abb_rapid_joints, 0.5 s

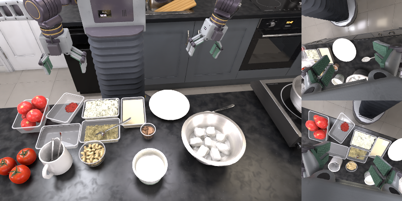R joints 98 41 -81 97 -82 104 -123, 564 -156 293, 0 0 -100, 0 100 0, 112. L joints 3 104 3 117 118 -82 33, 448 388 247, 2 -26 -97, -13 96 -26, 112. Torso joints 418. Camera 1179 84 761, -68 8 -73, 10 99 1
T_ROB_R: MoveAbsJ [98.0,41.3,-80.7,97.0,-82.1,103.6,-122.9], vmax, fine, tool0;
T_ROB_R: g_MoveTo 111.9;
T_ROB_L: MoveAbsJ [2.7,103.7,3.4,116.7,117.8,-81.7,33.4], vmax, fine, tool0;
T_ROB_L: g_MoveTo 112.0;
Set_torso [418.4];

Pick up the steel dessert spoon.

T_ROB_R: MoveAbsJ [97.9,41.4,-80.8,97.0,-82.2,103.5,-123.0], vmax, fine, tool0;
T_ROB_R: g_MoveTo 112.0;
T_ROB_L: MoveAbsJ [12.2,94.8,-7.7,112.9,117.9,-84.4,26.1], vmax, fine, tool0;
Set_torso [419.3];
